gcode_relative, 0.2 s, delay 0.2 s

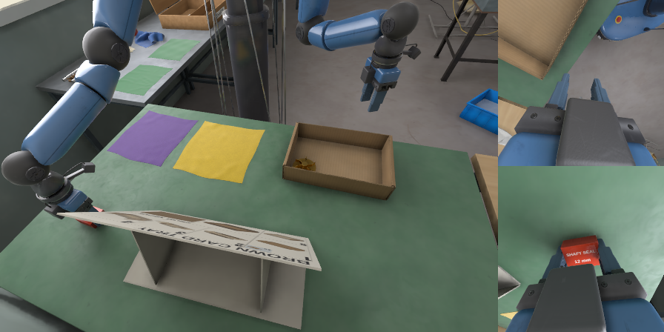R 530 -542 15, 0 0 -100, -45 -89 0, 59. L 334 324 127, -1 1 -100, -100 0 1, 44. Base. Camera 899 -72 578, -64 0 -76, 11 99 -9

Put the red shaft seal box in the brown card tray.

T1 G91 G1 X-5.2 Y3.8 Z25.5 A0.0 B0.0 C0.0 S56.9
